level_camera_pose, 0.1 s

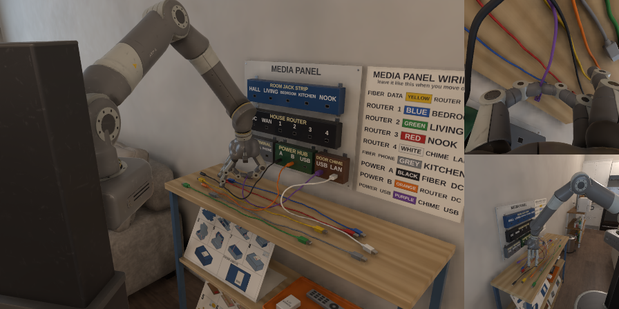R 42 530 1266, 7 98 21, -100 5 6, 0, tips 0 -12 157, 30 95 176, 0 7 159, -30 106 172. Base. Camera 582, -1 33 95, 100 3 0
R511633566507598521400505506000t500500500i500500500m500500500r500500500 B500500500

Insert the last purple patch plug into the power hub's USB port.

R510637564503598521400502507000t500511493m500482488r500503498
